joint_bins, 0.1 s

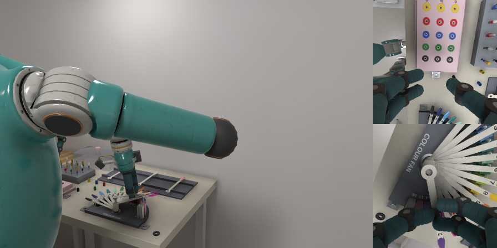R joints 51 63 -57 139 62 -101 55, 299 -225 62, 9 -14 -99, 89 45 2, 0, tips 0 -9 129, 12 10 132, -12 4 129. L joints 101 51 -88 125 -87 75 84, 331 79 143, 0 1 -100, 99 -16 0, 29, tips 0 24 146, 12 -22 147, -12 -22 147. Torso joints 483. Base. Camera -436 -586 474, 94 25 -23, 26 -96 1

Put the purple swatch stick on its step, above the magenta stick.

128 128 128 128 128 128 128 0 128 128 128 128 128 128 128 128 128 128 128 128 128 128 128 128 59 128 128 128 128 128 128 128 128 128 128 128 128 128
